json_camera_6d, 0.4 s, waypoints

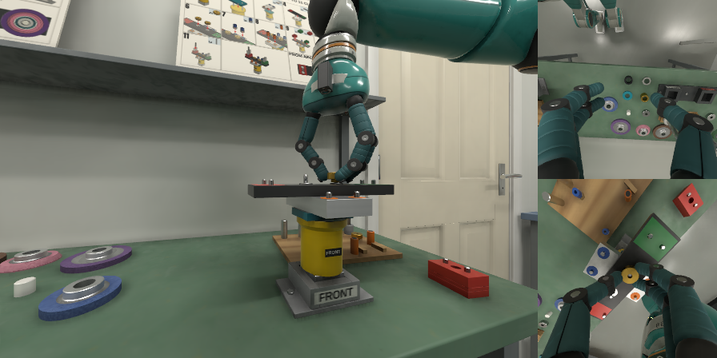R 92 -11 258, 0 100 0, 82 0 -57, 13, tips 0 -14 144, 12 18 146, -12 14 146. L -268 -75 55, 1 100 1, -96 1 -27, 64, tips 0 41 145, 12 -40 147, -12 -40 147. Base. Head -18 0. Camera 158, 0 -100 0
{"right": {"position": [0.092, -0.011, 0.258], "rotation": [0.572, 0.000, 0.820, 0.820, 0.003, -0.572], "gripper": 0.013, "thumb": [0.000, -0.014, 0.144], "index": [0.012, 0.018, 0.146], "middle": [-0.012, 0.014, 0.146]}, "left": {"position": [-0.268, -0.075, 0.055], "rotation": [0.269, 0.005, -0.963, -0.963, 0.010, -0.269], "gripper": 0.064, "thumb": [0.000, 0.041, 0.145], "index": [0.012, -0.040, 0.147], "middle": [-0.012, -0.040, 0.147]}, "base": [0.000, 0.000, 0.000], "head": [-0.315, 0.001]}

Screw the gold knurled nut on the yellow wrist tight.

{"right": {"position": [0.095, -0.011, 0.259], "rotation": [0.997, 0.004, 0.072, 0.072, 0.007, -0.997], "gripper": 0.000, "thumb": [0.000, 0.011, 0.130], "index": [0.012, -0.005, 0.136], "middle": [-0.012, -0.005, 0.138]}, "left": {"position": [-0.268, -0.075, 0.055], "rotation": [0.257, 0.007, -0.966, -0.966, 0.007, -0.257], "gripper": 0.063, "thumb": [0.000, 0.041, 0.145], "index": [0.012, -0.039, 0.147], "middle": [-0.012, -0.039, 0.147]}, "base": [0.000, 0.000, -0.001], "head": [-0.313, 0.001]}
